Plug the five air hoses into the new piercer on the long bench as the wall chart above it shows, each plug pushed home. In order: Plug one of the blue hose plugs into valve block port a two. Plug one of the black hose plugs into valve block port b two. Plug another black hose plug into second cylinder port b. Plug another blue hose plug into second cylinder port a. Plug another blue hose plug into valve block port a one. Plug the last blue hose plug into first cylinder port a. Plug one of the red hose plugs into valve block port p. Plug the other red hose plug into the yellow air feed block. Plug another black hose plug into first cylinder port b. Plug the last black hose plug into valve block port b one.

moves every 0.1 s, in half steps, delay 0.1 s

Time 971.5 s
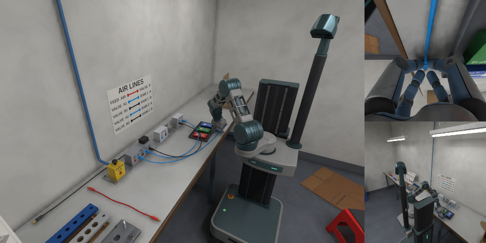C528 R575705593526583550465460585015t500483659i520500659m500517658r487500658e568596519

R502502501t500510498i491500498m500494500r505500500
Rt500511498i490500498m500495500r505500500
Rt500510497i488500497m500494499
Rm500493499r504500499
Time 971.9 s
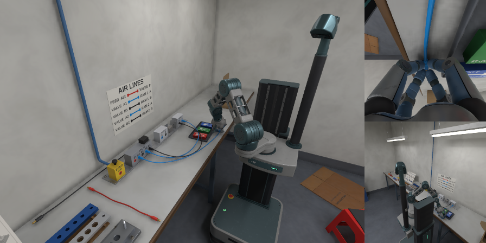C528 R575705593526583550465460585008t500486661i520500661m500513659r491500659e568595518

Ri486500496m500493499
Rt500516492i480500490m500487492r514500492
Rt500528483i462500475m500469478r532500478
Rt500538472i448500456m500456460r545500459
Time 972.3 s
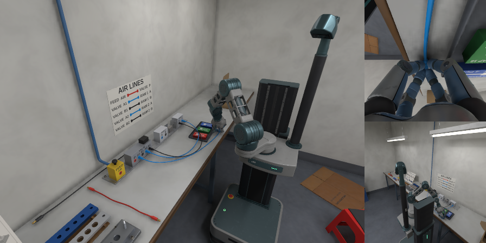C528 R575705593526583550465460585004t500487661i519500661m500511659r492500658e568595518

Rt500542467i444500447m500452452r549500451
Ri448500450
Rm500453453
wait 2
R503492500500498500500
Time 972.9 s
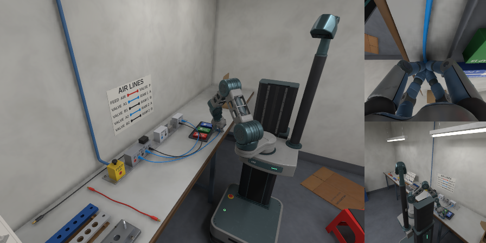C528 R575705593526583550465460585001t500489660i514500659m500509658r494500658e569595518

R500476500500496500500
R497452500501492498500t500540470i449500454m500455457r546500455
R493434500500490500500t500535475i455500463m500460465r541500464
R484430498500482500500t500530481i461500472m500466474r534500473
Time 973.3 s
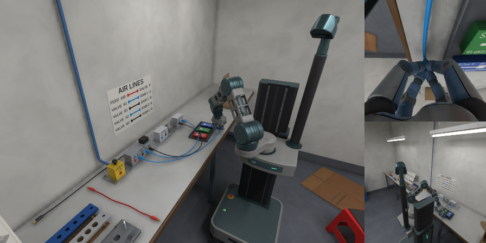C528 R575698593524582551461460583002t500488660i515500659m500509658r494500658e570592515

R475438497500472500500t500528483i464500476m500469478r531500477
R466448496500466500500i465500476m500470478
R459456496500464500500t500527484i466500478m500471480r529500479
R451462493498462499500t500528482i464500475m500469477r532500476
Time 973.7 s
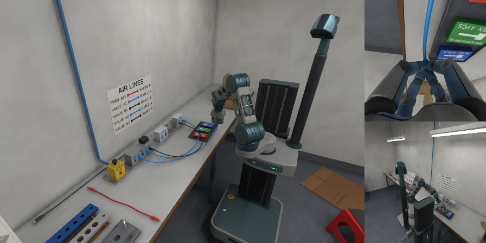C528 R569686592513583555445460573002t500488660i515500659m500510658r493500658e575585506

R443468487498462499500
R437472482500462500500t500532479i459500470m500464472r536500471
R432474479500462500500t500533477i457500467m500462469r538500468
R427478475499460502500
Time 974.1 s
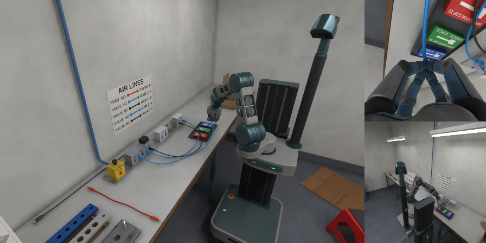C528 R556679589498583556427461556002t500488660i515500659m500510658r493500658e578582500

R420482471499460502500
R415486467500462500500t500529482i463500475m500469477r532500476
R412492465500462500500t500525485i469500480m500474482r527500481
R408498460499462502500
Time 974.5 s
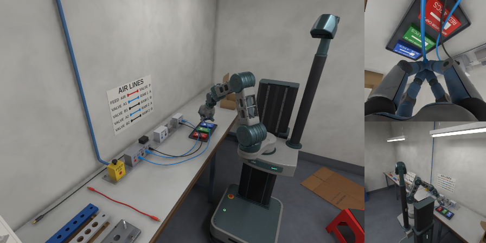C528 R538675583483583553414461533003t500488660i515500660m500510658r493500658e578581496

R406502456499462502500e488510496
R403506454500462500500e485516497
R404512452500464500500e477514501
R404514452500466500500t500527484i466500478m500471480r530500479
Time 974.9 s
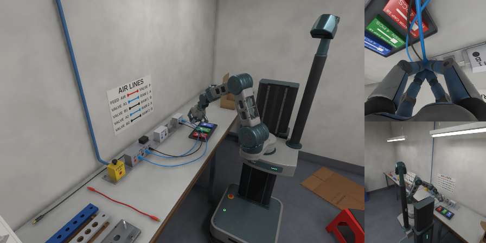C528 R515677572467583545408461505003t500488660i515500660m500510658r493500658e574584495

R406516453499466502500t500529482i464500475m500468477r532500476
R405516450499466502500
R408516450500468500500t500532479i459500470m500464472r536500471
R413516453500472500500t500533477i457500467m500462469r538500468
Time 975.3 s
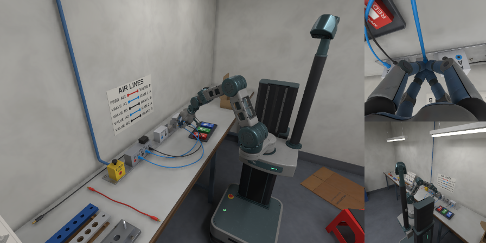C528 R495680562458584535409462483003t500488660i515500659m500510658r493500658e566587496

R424516459499474502500t500536474i453500462m500459464r542500463
R440512467499478502500t500539470i450500456m500455458r545500457
R457508477500484500500t500542467i447500450m500452453r548500451
R478504487t500540469i449500454m500454457r546500455
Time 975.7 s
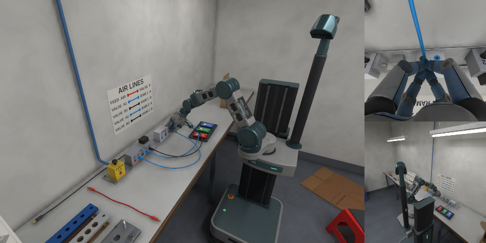C528 R482683555453584529413461470002t500488660i515500659m500509658r494500658e561590498

Rt500536475i454500463m500460466r540500465
R500500500500500503500t500531480i461500472m500466474r534500473
Rt500525485i468500480m500473482r527500481
Ri469500480m500474482
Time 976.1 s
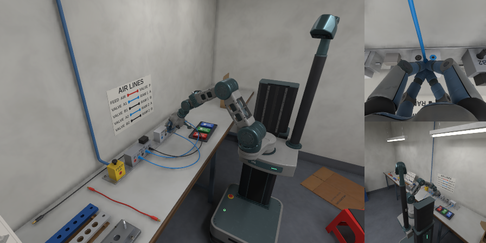C528 R480683554452583528414461468003t500488660i515500659m500510658r493500658e560590498

hold
Rt500524487m500506500r494500500
Rm500508500r491500501
Rr491500500
Rr493500500
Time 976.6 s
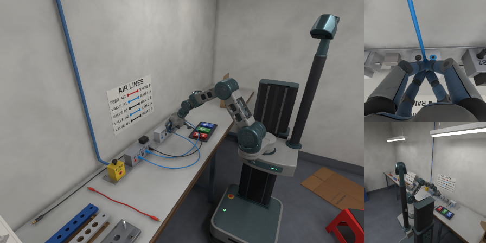C528 R480683554452583528414461468008t500488661i515500660m500516658r488500658e560590498

Ri468500480
hold
hold
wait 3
R496520492500504500500
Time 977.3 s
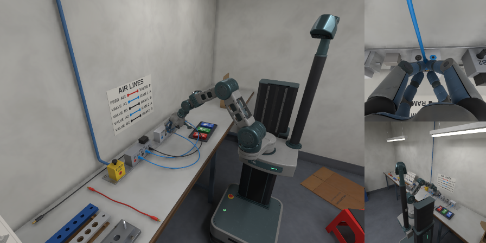C528 R480683554452583528414461468010t500489661i515500660m500518658r483500658e560590498

R489542485500508500500
R484554481498510499500
R482550485500510500500
R481538492500508500500
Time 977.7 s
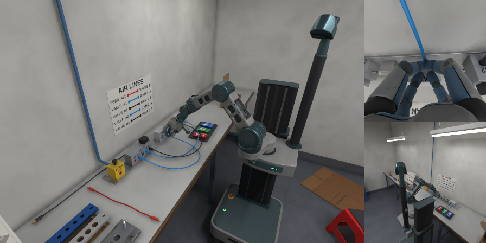C528 R478692551454584530412461474010t500489661i515500660m500518658r483500658e556593498

R480524501
R481510506
R484502508
R487500505
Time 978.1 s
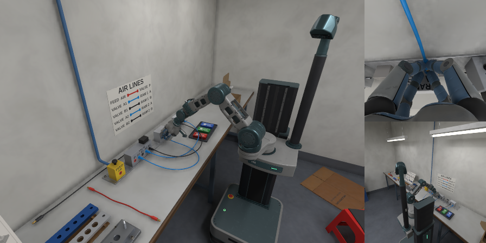C528 R474696551455584531411461476010t500489661i515500660m500518658r483500658e551597499

R489500505
R491498506
R488498506
hold
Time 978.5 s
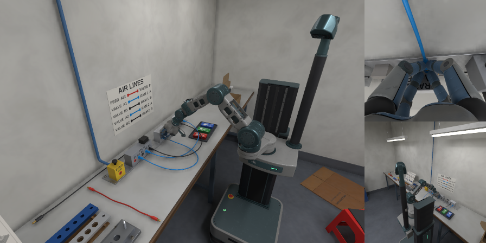C528 R472696552455584531411461476010t500489661i515500660m500518658r483500658e550598500

hold
hold
hold
Rm500495500r506500500
Rm500491500r508500500
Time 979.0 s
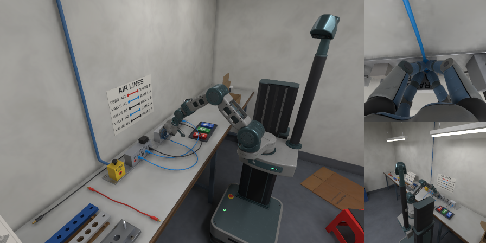C528 R472696553455584531411461476010t500489661i515500660m500518658r483500658e549599500

hold
Rm500495499
Rr503500499
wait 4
R488498506
R480496511
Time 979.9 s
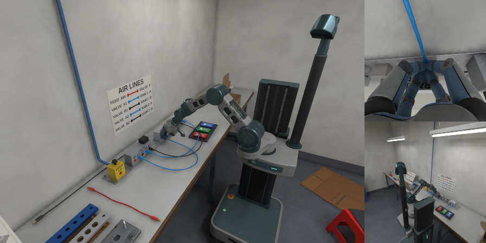C528 R472696553455584531411461476003t500489661i515500660m500511658r488500659e549599500

R475494514
R472494515
R468494517
R472496515
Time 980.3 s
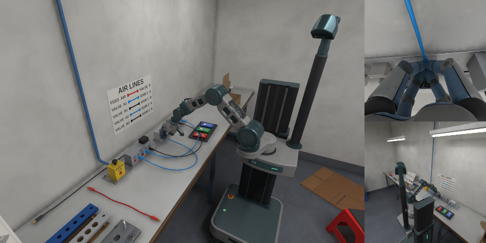C528 R470696553456585530411462476002t500488661i515500660m500510658r488500659e547600501

R472494515
Rr505500498
Rr507500497
Rr509500495
R474494516m500501501r505500498
R483496510r503500499
R495498504
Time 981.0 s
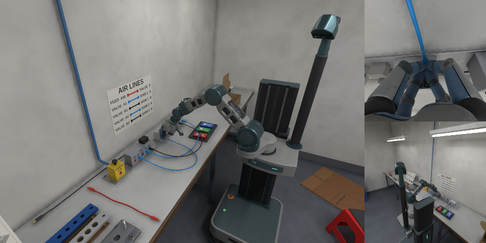C528 R469696553457585530410463476001t500488661i515500660m500509657r489500658e547600501

R502498501m500501500r502500499
R507500497
R508500499
Rm500499500
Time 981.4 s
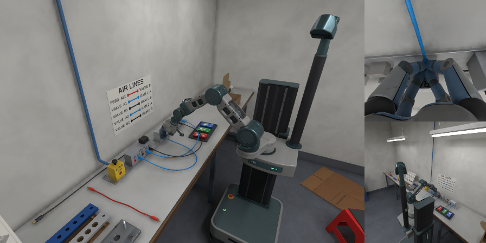C528 R470696553455583531411461476002t500489661i516500660m500510658r488500659e548599501

R507500497
hold
Rt500518491i475500486r502500499
R503500500t500506497i491500496m500500499r501500500
R500500500t500499500i501500500m500501500r499500500
Rt500497500i503500500m500503500r497500500
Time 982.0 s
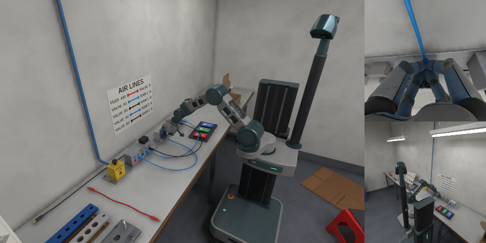C528 R470696553454583532411460476003t500488661i516500660m500511658r487500659e548599500

R502500501t500495499i505500499m500506500r495500499
R507500497t500483497i514500498m500518500r485500499
R512496494t500480496i516500496m500523499r483500498
R517486490t500490497i511500497m500522499r491500499
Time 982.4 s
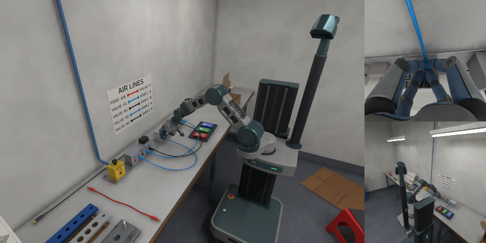C528 R471696553455584531411461476023t500477659i525500659m500519657r478500658e549598500

R520476489t500500499i499500499m500517499r498500499
R521464491m500511500r502500500
R524456487t500503500i495500500m500496501
R533452481t500502500i497500500m500490501
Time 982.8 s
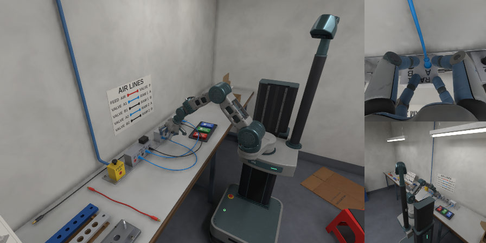C528 R474691551454583531411461476046t500472657i529500657m500537656r472500657e553595498

R543454477m500489501
R550456474
R552462475
R546470476
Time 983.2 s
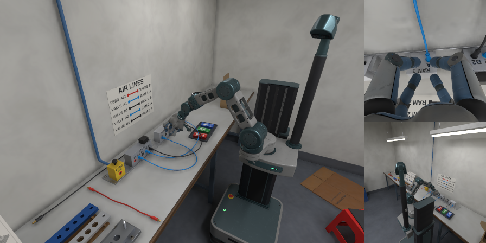C528 R484680546454583531411461476034t500474657i527500657m500527657r474500657e565586490

R539474479
R532478483
R525482486
R515492493
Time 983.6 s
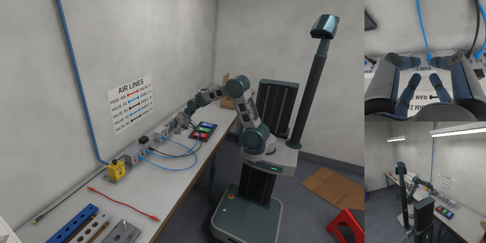C528 R492675542454583531411461476033t500474657i526500657m500526657r474500657e571583486

hold
hold
hold
hold
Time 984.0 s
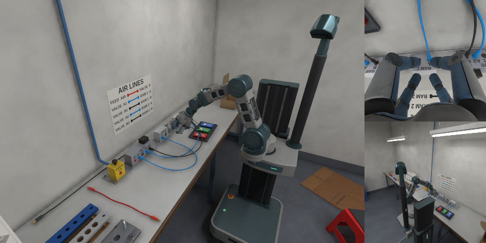C528 R493674541455583531411461476033t500474657i526500657m500526657r474500657e573582484

B504500500
B512500500
B521500500
B529500501
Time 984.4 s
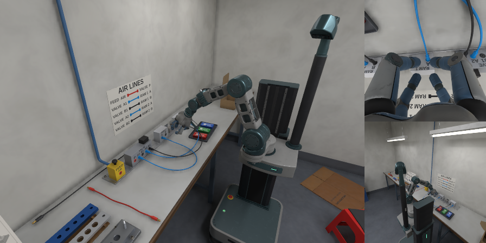C528 R492674539455583531411461476033t500474657i526500657m500526657r474500657e571582483

B537500502
B544500502
R500500497 B551500501
B556500501
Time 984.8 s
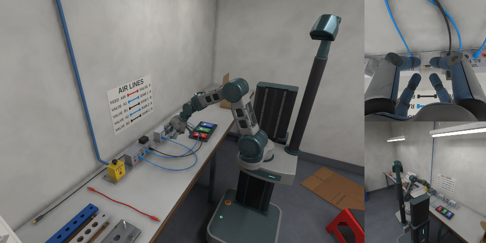C528 R483674523455583531411461476033t500474657i526500657m500526657r474500657e564582469

B561500501
B565500501
B568500500
B569500500
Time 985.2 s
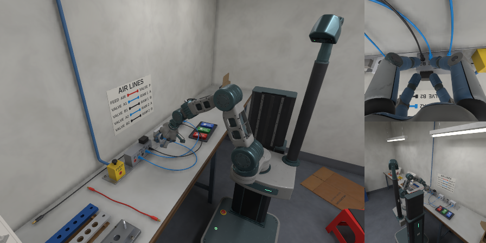C528 R470674499455583531411461475033t500474657i526500657m500526657r474500657e551582446

B570500501
B569500501
B568500501
B565500500
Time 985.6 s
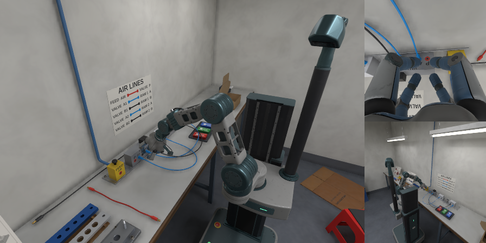C528 R455674472455583531411461475033t500474657i526500657m500526657r474500657e536582419

B561500500
B557500500
B552500501
B545500501
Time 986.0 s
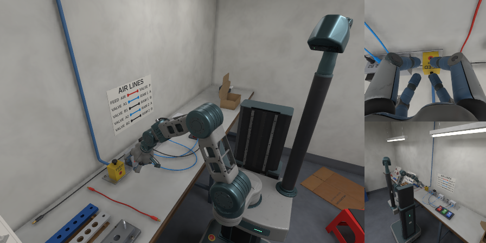C528 R442674449455583531411461475033t500474657i526500657m500526657r474500657e523582395

B537500500
B530500500
B522500500
B513500500
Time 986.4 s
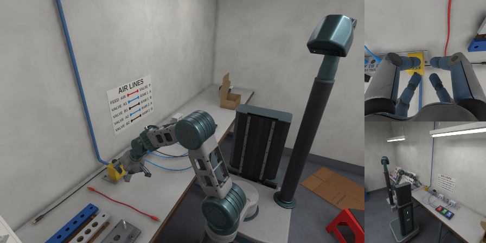C528 R435674435455583531411461475033t500474657i526500657m500526657r474500657e515582380

hold
hold
hold
hold
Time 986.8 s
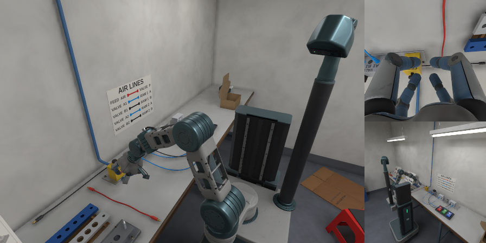C528 R434674434454583531411461475033t500474657i526500657m500526657r474500657e513582377

R496500499
R476504503500496500500
R454510507502494501500
R430516509503492502500
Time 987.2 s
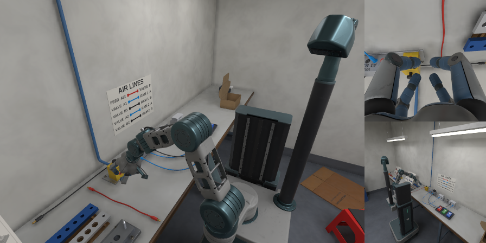C528 R430675434454583530412461474033t500474657i526500657m500526657r474500657e512583378

R414520510502488504500
R404522511502486504500
R400522510502486504500
R398522509502486504500
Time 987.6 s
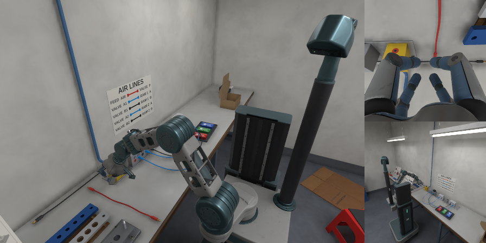C528 R409680437450582527415460465033t500474657i526500657m500526657r474500657e496591387

R400520510501486506500
R409520511501488506500
R420518509502490504500
R437512507502490504500
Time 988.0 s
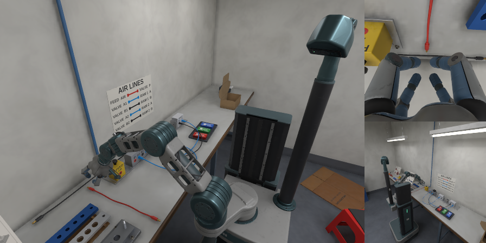C528 R392684438446581524419459458033t500474657i526500657m500526657r474500657e486598392

R452508505
R475504504500496503500
hold
hold
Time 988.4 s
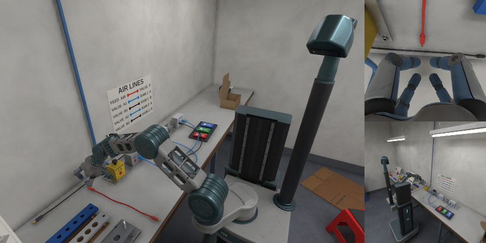C528 R383686439444580522422458454033t500474657i526500657m500526657r474500657e479603396

hold
R499518502
R498538506500498500500
R497556508499496502500
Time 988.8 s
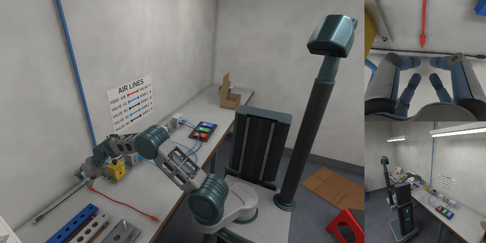C528 R383688439444580522422458454033t500474657i526500657m500526657r474500657e478604396

R497562508499496502500
R498560506500496500500
R499552504
R500540503
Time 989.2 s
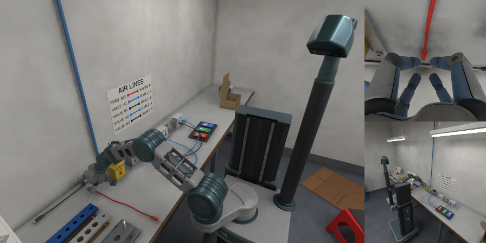C528 R383702441443580520423458452033t500474657i526500657m500526657r474500657e474611401

R500528500
hold
R500504500
hold
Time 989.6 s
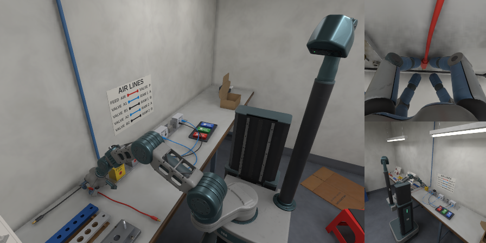C528 R383705441443580520423457452033t500474657i526500657m500526657r474500657e473613401

Rt500499501
Rt500504501i497500501m500496500r505500500
hold
Rt500505500i496500500m500496500r505500500
Rt500506500i495500500m500496500r505500500
Rt500506500i495500500m500496500r505500500
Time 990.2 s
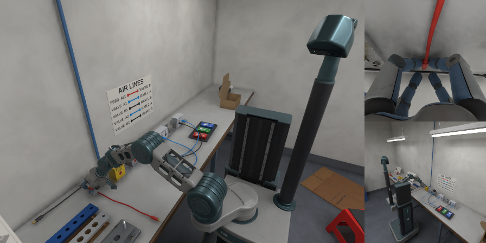C528 R383706441443580520423457452025t500479658i523500657m500523657r478500657e473613401

Rt500506499i495500500m500496500r505500500
Rt500507499i494500499m500496500r505500500
Rt500507499i493500499m500496500r505500500
Rt500507499i492500499m500496500r505500500
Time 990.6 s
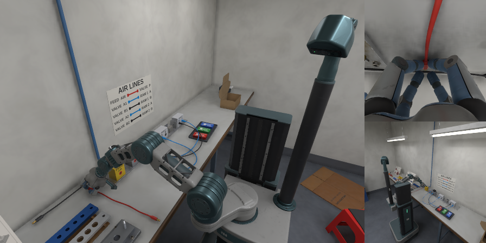C528 R383705441443580520423457452015t500484658i521500659m500518657r484500658e473613401

Rt500508499m500496501r505500500
Rt500508499i490500498m500496501r505500500
Rt500508498i489500497m500495500r505500500
Ri493500497m500494500r506500500
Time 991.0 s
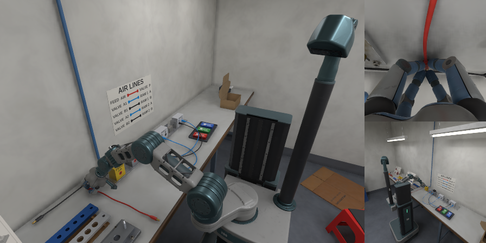C528 R383705441443580520423457452007t500487660i520500661m500513658r489500658e473613401

Rm500493499r505500499
Rt500512494i482500492m500489494r512500494
Rt500526484i462500476m500470478r531500477
Rt500537473i447500457m500456459r545500458
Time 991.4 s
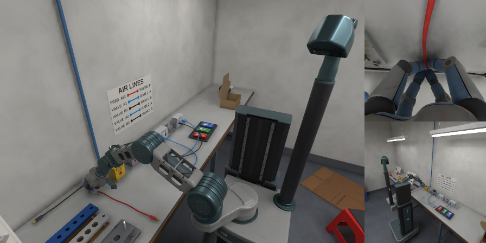C528 R383705441443580520423457452003t500488660i520500660m500510658r491500659e473613401

Rt500539468i446500450m500454453r548500450
Ri449500454m500455455r547500452
Ri448500452
hold
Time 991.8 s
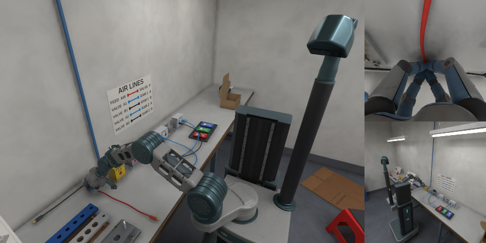C528 R383705441443580520423457452000t500489659i516500659m500508657r492500658e473613401

hold
hold
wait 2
R500490500
R500474500
